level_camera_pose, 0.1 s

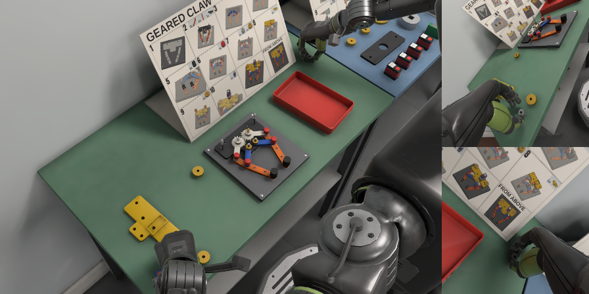R 263 900 947, 1 100 -1, -81 1 58, 7, tips 15 35 124, 23 55 125, 6 57 125, -10 40 62, -21 40 56. L -65 875 314, 2 100 0, 25 -1 -97, 24, tips 15 -28 124, 24 -66 126, 6 -67 125, -10 -40 66, -22 -39 60. Base. Camera 915, 0 82 57, 100 0 0
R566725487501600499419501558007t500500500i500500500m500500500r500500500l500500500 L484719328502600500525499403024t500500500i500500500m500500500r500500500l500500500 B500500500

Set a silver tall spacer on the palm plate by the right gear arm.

R566725487501600499419501558000t502514496i498492497m500492497r500500497l500500498
